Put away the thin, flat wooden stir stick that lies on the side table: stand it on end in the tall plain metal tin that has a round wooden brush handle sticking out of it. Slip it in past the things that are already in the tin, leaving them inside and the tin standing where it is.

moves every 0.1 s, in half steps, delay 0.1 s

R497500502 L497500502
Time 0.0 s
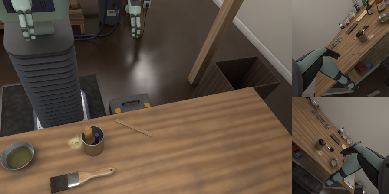C551 R427606389500600500533500406081t513490603i518589604m503590605e345563396 L502621428500600500467500594081t513510603i518411604m503410605e519604514

Lm500501500
Li498500500m500516499
Li496500500m500537488
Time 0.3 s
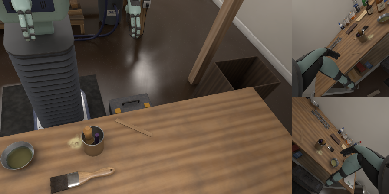C551 R427606389500600500533500406081t513490603i518589604m503590605e345563396 L502621428500600500467500594081t513510603i517411604m503415605e519604514

Li496500500m501547468
Li497500500m502535463
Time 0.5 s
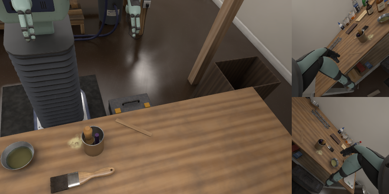C551 R427606389500600500533500406081t513490603i518589604m503590605e345563396 L502621428500600500467500594068t513510603i514411604m504448592e519604514

Lm501515473
hold
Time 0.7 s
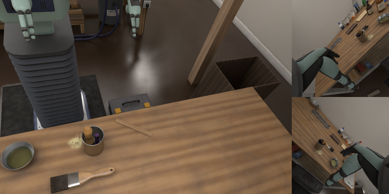C551 R427606389500600500533500406081t513490603i518589604m503590605e345563396 L502621428500600500467500594061t513510603i513411604m505463569e519604514

Lm500501495
Lm500500496
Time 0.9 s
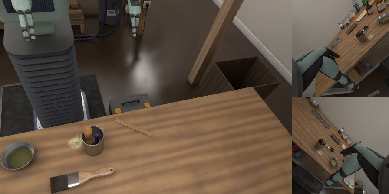C551 R427606389500600500533500406081t513490603i518589604m503590605e345563396 L502621428500600500467500594061t513511603i513411604m505463565e519604514

hold
Le503510494
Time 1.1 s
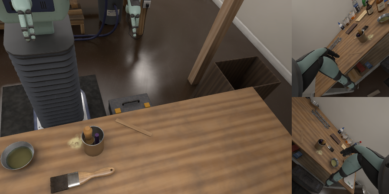C551 R427606389500600500533500406081t513490603i518589604m503590605e345563396 L502621428500600500467500594061t513511603i513411604m505463563e519604514

Le507520487
L496504497500502500500t500495501i500505501
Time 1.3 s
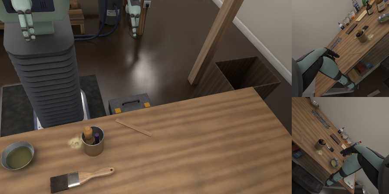C551 R427606389500600500533500406081t513490603i518589604m503590605e345563396 L502621428500600500467500594061t513511603i513411604m505463562e520606513

L497512490500504500500t500491500i500510499
L498526480499508498500t500489495i500513493e503508489
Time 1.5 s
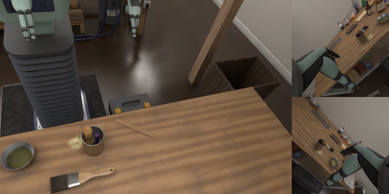C551 R427606389500600500533500406081t513490603i518589604m503590605e345563396 L502622427499600500469499595053t513506604i513417605m505463562e520607513

L497542465499512498500t500487489i500513487e505504484
L496558452500518500500t500488488i500510489e505500476
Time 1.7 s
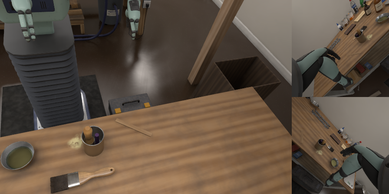C551 R427606389500600500533500406081t513490603i518589604m503590605e345563396 L502627423500600500473500596039t513497600i513427598m505463562e520607511

L498568444500520500500t500489491i500510494e511524462
L499576436498522501500t501489495i501509498
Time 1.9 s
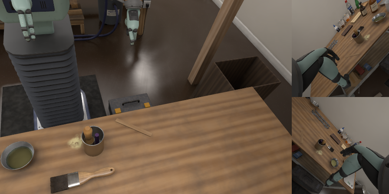C551 R427606389500600500533500406081t513490603i518589604m503590605e345563396 L502634417500600501480499598029t513490592i513433592m505463562e522609507

L497578433498524501500t500496499i500501499
L495580434499524498500t500491498i501508497m500500498
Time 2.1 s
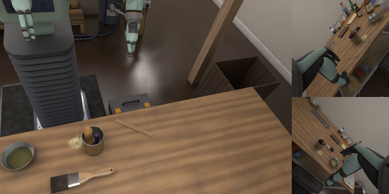C551 R427606389500600500533500406081t513490603i518589604m503590605e345563396 L503643409500600501489499599022t514485591i514437592m505463562e523618500

L494580435499524498500t500498500i500502500m501500500
L495580437497524499500m500500501
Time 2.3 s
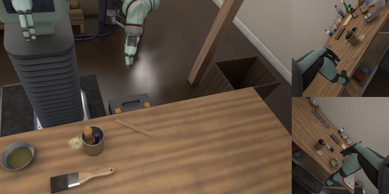C551 R427606389500600500533500406081t513490603i518589604m503590605e345563396 L502652402500600501498499600016t513481590i514441590m505463561e523627493

L496578436497524499500t500502500i500501500e479584438
L496578436499524498500t500494498i501508497m500500498e473578439
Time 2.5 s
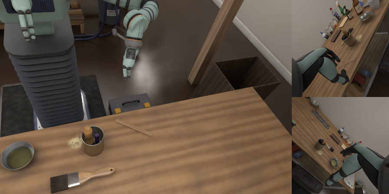C551 R427606389500600500533500406081t513490603i518589604m503590605e345563396 L502660395500600501508499600018t513482591i514440591m505463562e521636486

L496580436500524500500t500499500i500502500m500501500
L496582436500522500500i499497501m500500501
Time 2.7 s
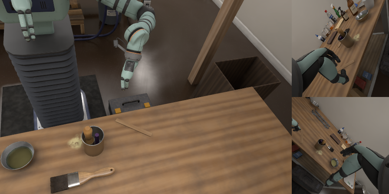C551 R427606389500600500533500406081t513490603i518589604m503590605e345563396 L502669388500600501517499599012t513479590i515445590m505463561e518643480

L496580436497522499500i499495502m500500501
L498578439497522499500
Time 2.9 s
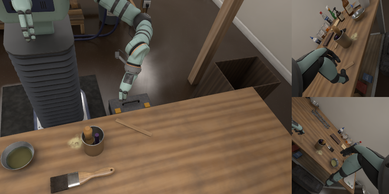C551 R427606389500600500533500406081t513490603i518589604m503590605e345563396 L502678380500600501525499597016t513481590i514441591m505463562e514648473

L498578446499520498500
L496572456499514498500
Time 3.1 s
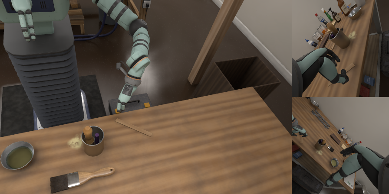C551 R427606389500600500533500406081t513490603i518589604m503590605e345563396 L502686374500600501533499594017t513481591i514440592m505463562e510652467

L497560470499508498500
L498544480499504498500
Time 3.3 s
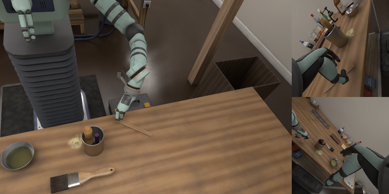C551 R427606389500600500533500406081t513490603i518589604m503590605e345563396 L502693370500600501536499593017t513481591i514440592m505463562e507654463

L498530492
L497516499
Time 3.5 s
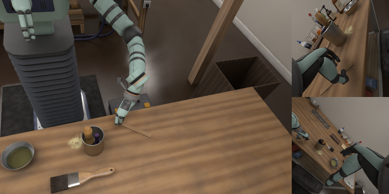C551 R427606389500600500533500406081t513490603i518589604m503590605e345563396 L502697369500600501537499593017t513481591i514440592m505463562e505656461

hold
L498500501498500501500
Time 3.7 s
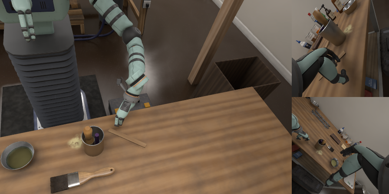C551 R427606389500600500533500406081t513490603i518589604m503590605e345563396 L502697369501600501537499593017t513481591i514440592m505463562e505656461

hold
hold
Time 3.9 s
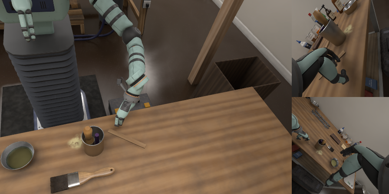C551 R427606389500600500533500406081t513490603i518589604m503590605e345563396 L502697369500600500537500593017t513481591i514440592m505463562e505656462

hold
L497498495
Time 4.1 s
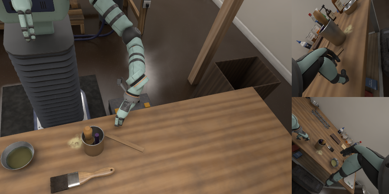C551 R427606389500600500533500406081t513490603i518589604m503590605e345563396 L502698369500600500537500593017t513481591i514440592m505463562e505656462

L494498485
L492500473
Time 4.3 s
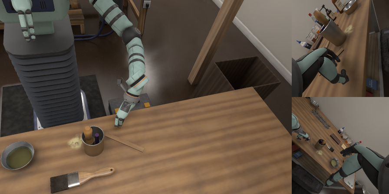C551 R427606389500600500533500406081t513490603i518589604m503590605e345563396 L502697367500600500537500593017t513481591i514440592m505463562e504656460

L490498457
L488498445502498499500
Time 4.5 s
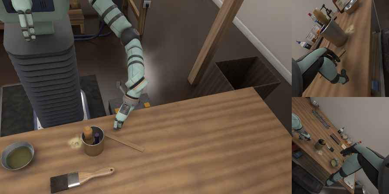C551 R427606389500600500533500406081t513490603i518589604m503590605e345563396 L501697362500600501537500593017t513481591i514440592m505463562e501655455

L488498441
L487498443499498498500
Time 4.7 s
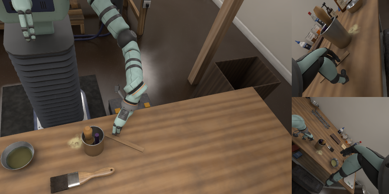C551 R427606389500600500533500406081t513490603i518589604m503590605e345563396 L500697356500600502536499593017t513481591i514440592m505463562e497652447

L490500453
L491498468499498498500
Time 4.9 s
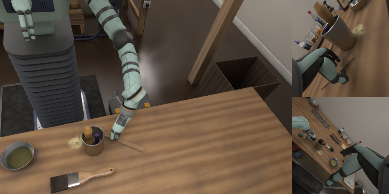C551 R427606389500600500533500406081t513490603i518589604m503590605e345563396 L499698350500600501536499593017t513481591i514440592m505463562e493649441

L492498482
L496498493
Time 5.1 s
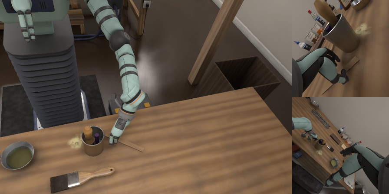C551 R427606389500600500533500406081t513490603i518589604m503590605e345563396 L498698348500600501535499594017t513481591i514440592m505463562e491648438

hold
hold
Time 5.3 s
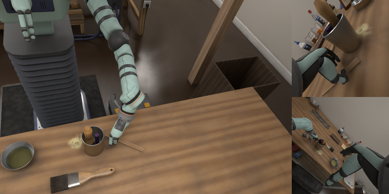C551 R427606389500600500533500406081t513490603i518589604m503590605e345563396 L498698347500600501535499594017t513481591i514440592m505463562e491648438

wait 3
L497498502
hold
L497498504
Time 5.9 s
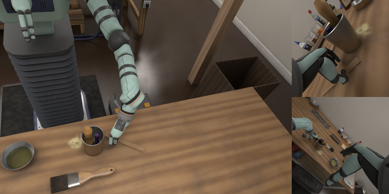C551 R427606389500600500533500406081t513490603i518589604m503590605e345563396 L498697347500600501535499594017t513481591i514440592m505463562e491648438

hold
hold
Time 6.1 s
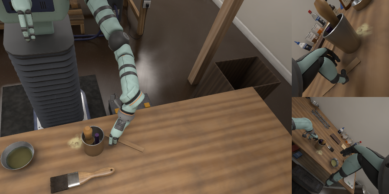C551 R427606389500600500533500406081t513490603i518589604m503590605e345563396 L498697347501600501535499594017t513481591i514440592m505463562e491648438

L498506508
L498512513
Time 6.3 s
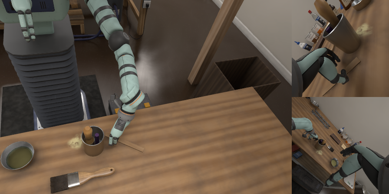C551 R427606389500600500533500406081t513490603i518589604m503590605e345563396 L498698348501600501535499594017t513481591i514440592m505463562e491648439

L498518513
L499520510498500501500
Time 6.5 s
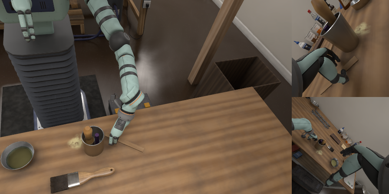C551 R427606389500600500533500406081t513490603i518589604m503590605e345563396 L498700349501600501535499594017t513481591i514440592m505463562e492650440

L498520505
L497516504
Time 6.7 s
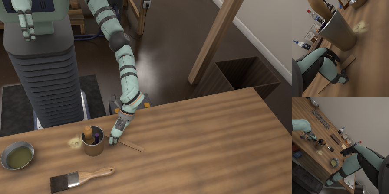C551 R427606389500600500533500406081t513490603i518589604m503590605e345563396 L498702350500600500535500594017t513481591i514440592m505463562e491651441

L497508502
hold
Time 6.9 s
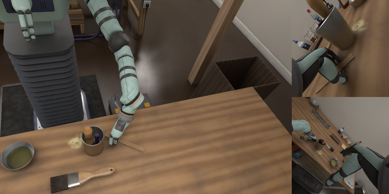C551 R427606389500600500533500406081t513490603i518589604m503590605e345563396 L498703349500600500535500594017t513481591i514440591m505463562e491651440

hold
Lt501497500i500502501
Lt501495500i500504501
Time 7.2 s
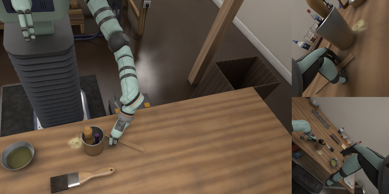C551 R427606389500600500533500406081t513490603i518589604m503590605e345563396 L498703349500600500535500594016t514481591i514440591m505463562e491651440

Li501505501
Li501505500
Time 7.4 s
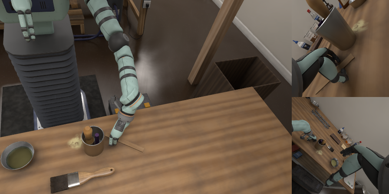C551 R427606389500600500533500406081t513490603i518589604m503590605e345563396 L498703349500600500535500594011t514477591i514443591m505463562e491651440

Lt500498500i500505500
Li500505500
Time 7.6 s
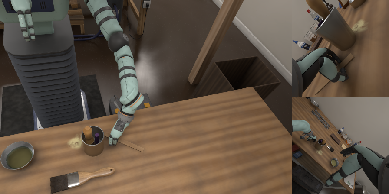C551 R427606389500600500533500406081t513490603i518589604m503590605e345563396 L498703349500600500535500594009t514476591i515446591m505463562e491651440

Lt500498500i500504501
Lt500502500i500500501
Lt500499499i500501499m500500499
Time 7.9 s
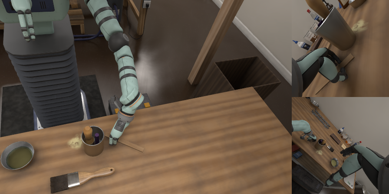C551 R427606389500600500533500406081t513490603i518589604m503590605e345563396 L498703349500600500535500594008t514476591i515448592m505464562e491651440

Lt501497498i501503498m500500497
hold
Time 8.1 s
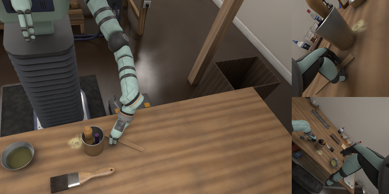C551 R427606389500600500533500406081t513490603i518589604m503590605e345563396 L498703349500600500535500594007t514476590i515448591m505463561e491651440

Lt501496499i501504499m500500497
Lt500496499m500500497
L497492504
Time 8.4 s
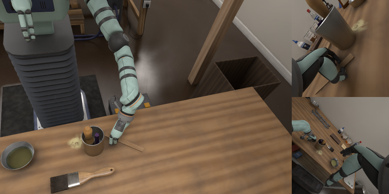C551 R427606389500600500533500406081t513490603i518589604m503590605e345563396 L498703349500600500535500594007t515475590i515448591m505463559e491651440

L497484504m500500497
L499478503i500505499
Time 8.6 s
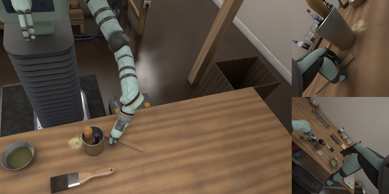C551 R427606389500600500533500406081t513490603i518589604m503590605e345563396 L498702350500600500535500594006t515475590i516448591m505463557e492651441

L499476503
L498472501t500495498m500500498
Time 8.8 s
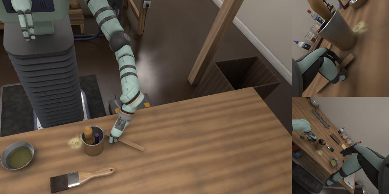C551 R427606389500600500533500406081t513490603i518589604m503590605e345563396 L498700350500600500535500594006t515475590i515449592m505463555e493650441

L498472501
L497482502
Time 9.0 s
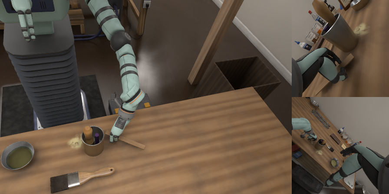C551 R427606389500600500533500406081t513490603i518589604m503590605e345563396 L498697350500600500535500594006t514475590i515449592m505463554e493649441

Li501505497m500499499
hold
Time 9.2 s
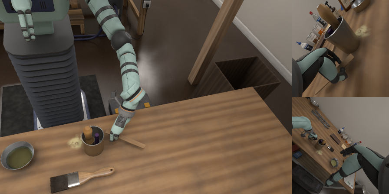C551 R427606389500600500533500406081t513490603i518589604m503590605e345563396 L498695350500600500535500594006t514475590i515449592m505463554e494649442

hold
L497490502499498503500
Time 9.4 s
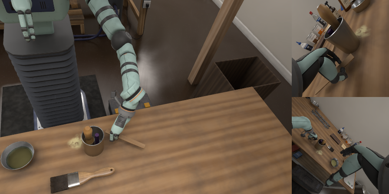C551 R427606389500600500533500406081t513490603i518589604m503590605e345563396 L498695350500600500535500594007t514475590i515449592m505463553e494649442

L497480502497494506500
L497466502493490516500
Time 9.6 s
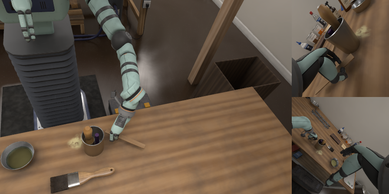C551 R427606389500600500533500406081t513490603i518589604m503590605e345563396 L498694350498600500534501594007t514475590i515449592m505462553e495649442

L497452502489486522500
L495444503489482525500
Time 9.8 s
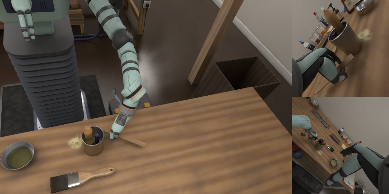C551 R427606389500600500533500406081t513490603i518589604m503590605e345563396 L498690349492600497529506595007t514475590i515449592m505462553e496650444

L495444503488480527500
L491444500486480528500
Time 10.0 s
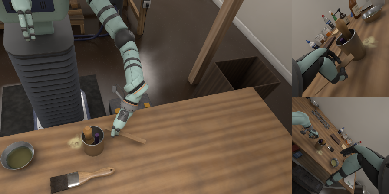C551 R427606389500600500533500406081t513490603i518589604m503590605e345563396 L497684349483598491522512597007t514475590i515449592m505462553e499650447

L491444500486480528500
L491446500486480528500
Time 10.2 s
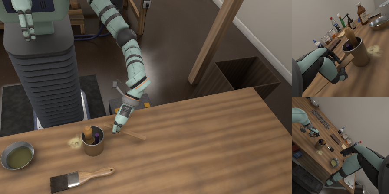C551 R427606389500600500533500406081t513490603i518589604m503590605e345563396 L496677349473595484512519597007t514475590i515449592m505462553e500651450

L489450501486480528500
L488452500486480528500
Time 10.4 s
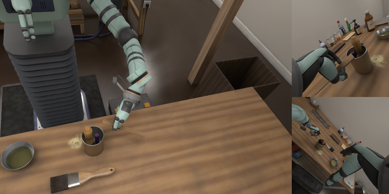C551 R427606389500600500533500406081t513490603i518589604m503590605e345563396 L495671349464591477502525597007t514475590i515449592m505462553e501652452

L487456501488480527500
L487456501488480527500
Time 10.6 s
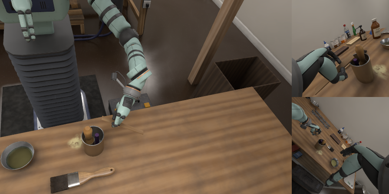C551 R427606389500600500533500406081t513490603i518589604m503590605e345563396 L494666348457585470492530595007t514475590i515449592m505462553e502654454

L485458502486480528500
L484460500486480528500
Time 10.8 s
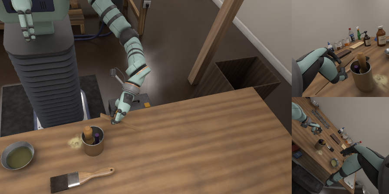C551 R427606389500600500533500406081t513490603i518589604m503590605e345563396 L492661348451579462481533593007t514475590i515449592m505462553e502655457

L484464500486482528500
L484466500486482528500
